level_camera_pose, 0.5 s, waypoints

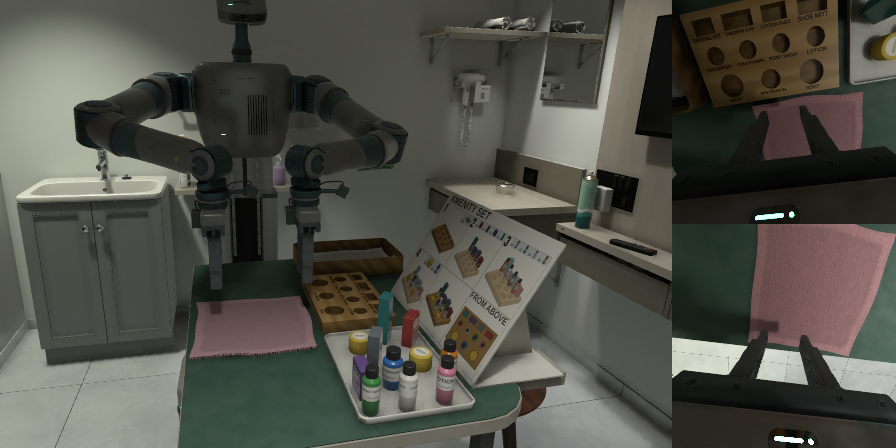R -258 427 1010, 0 100 1, 22 1 -98, 52. L -63 428 1053, 0 100 1, 21 1 -98, 52. Base. Camera 525, 1 28 96, 100 -2 0
R436607502500600501522501402052 L484607513500600501521501402052 B500500500

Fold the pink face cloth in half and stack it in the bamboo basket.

R433618489500600500521500402052 L482618499500600500521500402052
